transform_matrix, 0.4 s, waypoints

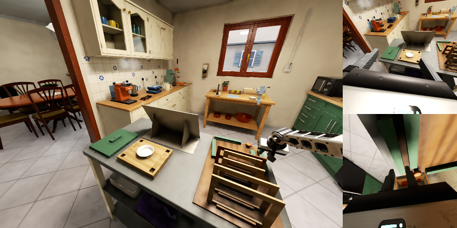R 364 -730 71, 31 -39 -86, 78 62 0, 29. L 370 190 473, 81 -50 -30, -58 -75 -33, 110. Base. Head -24 24. Camera 124 -38 537, 83 -38 -40, -41 -91 0
right matrix: -0.540 0.782 0.310 0.364 0.676 0.623 -0.395 -0.730 -0.502 -0.004 -0.865 0.071; gripper: 0.029
left matrix: 0.061 -0.578 0.814 0.370 -0.442 -0.747 -0.497 0.190 0.895 -0.329 -0.301 0.473; gripper: 0.110
base: 0.000 0.000 0.000
head: -0.427 0.414

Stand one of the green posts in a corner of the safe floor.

right matrix: -0.538 0.782 0.313 0.373 0.680 0.623 -0.388 -0.742 -0.498 0.004 -0.867 0.026
left matrix: 0.061 -0.578 0.813 0.370 -0.442 -0.747 -0.497 0.189 0.895 -0.329 -0.301 0.473
